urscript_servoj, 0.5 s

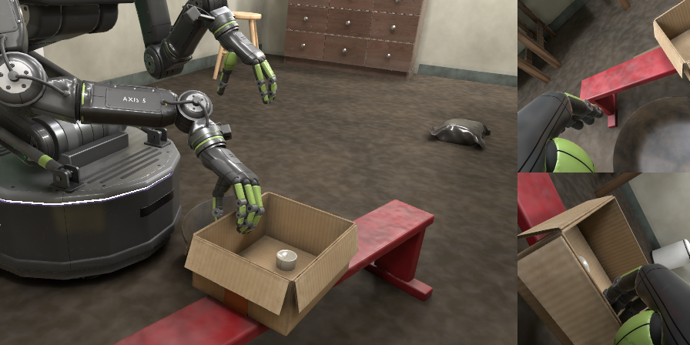R joints 25 15 -48 76 -18 -66 48, 535 -167 276, 10 -36 -93, 99 -2 12, 39, tips 15 19 124, 21 73 126, 4 73 125, -12 74 122, -27 78 110. L joints 8 5 -25 126 -8 -97 23, 411 108 443, 0 0 -100, -100 0 0, 96, tips 15 12 123, 21 -106 124, 4 -106 125, -13 -107 122, -28 -104 102. Torso joints 17. Camera 849 -821 690, -35 85 -39, 91 41 6
servoj([0.4340, 0.2650, -0.8426, 1.3304, -0.3157, -1.1550, 0.8371]) # right
rq_move(152) # right
set_thumb([0.015, 0.019, 0.124]) # right
set_index([0.021, 0.073, 0.126]) # right
set_middle([0.004, 0.073, 0.125]) # right
set_ring([-0.012, 0.074, 0.122]) # right
set_little([-0.027, 0.078, 0.110]) # right
servoj([0.1380, 0.0930, -0.4293, 2.1925, -0.1310, -1.6911, 0.4040]) # left
rq_move(0) # left
set_thumb([0.015, 0.012, 0.123]) # left
set_index([0.021, -0.106, 0.124]) # left
set_middle([0.004, -0.106, 0.125]) # left
set_ring([-0.013, -0.107, 0.122]) # left
set_little([-0.028, -0.104, 0.102]) # left
set_torso([0.017])

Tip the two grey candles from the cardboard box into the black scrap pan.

rq_move(181) # right
set_thumb([0.015, 0.020, 0.124]) # right
set_index([0.021, 0.062, 0.126]) # right
set_middle([0.004, 0.064, 0.125]) # right
set_ring([-0.012, 0.064, 0.122]) # right
set_little([-0.027, 0.070, 0.110]) # right
